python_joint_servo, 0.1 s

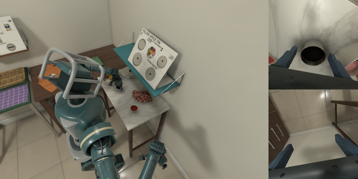R joints 89 102 -87 135 86 -83 33, 302 -388 204, 17 0 -99, 0 100 0, 110. L joints 41 71 -61 107 65 -72 46, 415 372 40, 13 3 -99, -18 98 0, 82. Torso joints 426. Base. Camera 46 -544 1084, 34 58 -74, 86 -51 1
right.servo_j([1.557, 1.779, -1.524, 2.359, 1.507, -1.448, 0.581])
right.gripper.move(0.110)
left.servo_j([0.722, 1.232, -1.066, 1.863, 1.131, -1.261, 0.810])
left.gripper.move(0.082)
torso.move(0.426)
base.move(0.000, 0.000, 0.000)

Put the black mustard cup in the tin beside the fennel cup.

left.servo_j([0.718, 1.238, -1.064, 1.865, 1.134, -1.249, 0.809])
left.gripper.move(0.057)
